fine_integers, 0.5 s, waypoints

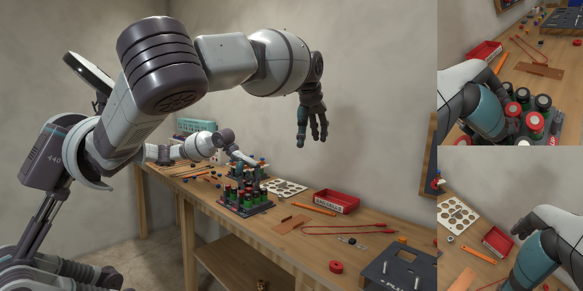R 582 -637 312, 0 0 -100, 100 0 0, 119, tips 21 -14 152, 30 130 154, 6 130 155. L 568 -387 76, -30 -21 -93, -58 82 0, 11, tips 23 -39 153, 23 -83 155, 9 -56 78. Base. Camera -193 -966 464, 70 69 -20, 70 -72 -3
58223,-63658,31191,22213,22209,8,11900,2127,-1355,15192,2996,12957,15361,573,13025,15452,56842,-38715,7637,8466,-26523,1568,1075,2313,-3854,15298,2282,-8320,15464,880,-5617,7833,0,0,0

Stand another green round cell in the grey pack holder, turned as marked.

58255,-63664,31168,22222,22206,-2,11900,2125,-1353,15192,2996,12954,15362,572,13023,15453,56906,-38683,7583,8460,-26507,1581,1384,2339,-3561,15337,2282,-8420,15464,883,-5620,7824,1,-1,0
